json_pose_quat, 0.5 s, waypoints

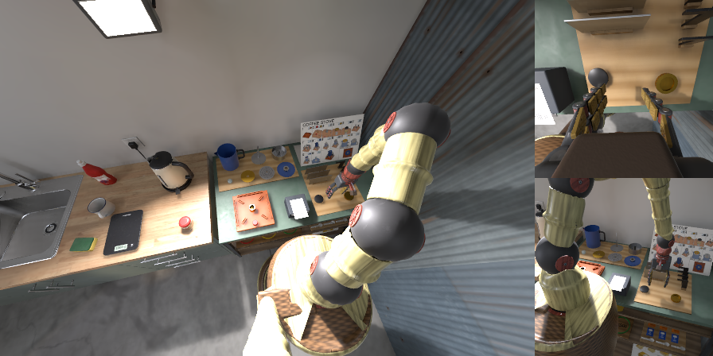R 439 -259 961, 0 1 -100, 10 -99 -1, 72. Base. Camera 44 180 1896, 50 -5 -87, -11 -99 0
{"arm": {"position": [0.439, -0.259, 0.961], "rotation": [0.007, -0.999, -0.050, 0.000], "gripper": 0.072}, "base": [0.000, 0.000, 0.000]}

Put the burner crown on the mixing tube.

{"arm": {"position": [0.443, -0.366, 0.936], "rotation": [0.000, -0.999, -0.051, 0.001]}, "base": [0.000, 0.001, 0.000]}
